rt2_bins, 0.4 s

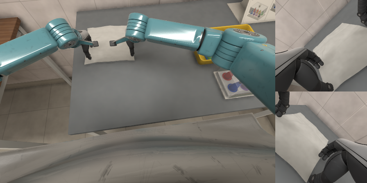R 565 -46 58, 0 0 -100, 100 -1 0, 56, tips 15 11 124, 21 82 125, 4 82 125. L 575 150 57, 1 0 -100, -100 1 -1, 56, tips 15 -11 124, 21 -82 126, 4 -83 126. Base. Head -9 66. Camera 118 -9 546, 40 -6 -91, -15 -99 0

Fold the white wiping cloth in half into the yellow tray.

0 125 136 102 128 128 128 106 128 128 128 128 128 128 128 128 128 126 136 103 128 128 128 106 128 128 128 128 128 128 128 128 128 128 128 128 128 128
